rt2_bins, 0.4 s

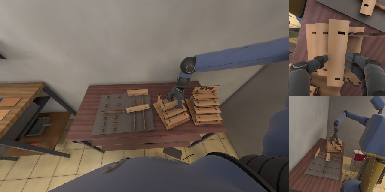R 569 -271 134, 2 0 -100, 94 33 2, 48, tips 0 -36 176, 15 34 178, -15 34 178. Camera 132 -11 794, 62 -3 -78, -5 -100 0

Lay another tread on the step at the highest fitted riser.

0 129 128 124 128 128 128 200 128 128 128 128 128 128 128 128 128
